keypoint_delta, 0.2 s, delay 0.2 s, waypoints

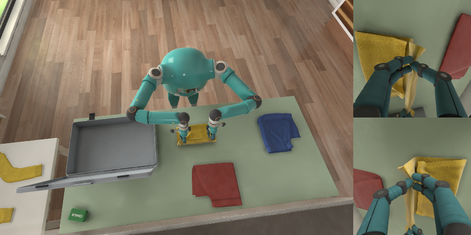R 50 1164 367, 3 97 -24, -16 24 96, 0, tips 0 -7 142, 12 7 145, -12 7 145. L 239 1165 389, 4 97 -24, 16 -24 -96, 0, tips 0 7 141, 12 -7 144, -12 -7 144. Base. Camera 1269, 0 91 42, 100 0 0

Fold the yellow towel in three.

R496512542503492480503496479t500520489i500484492m500482491 L495512541503492480504496479t500483491i500516492m500516492 B500500500
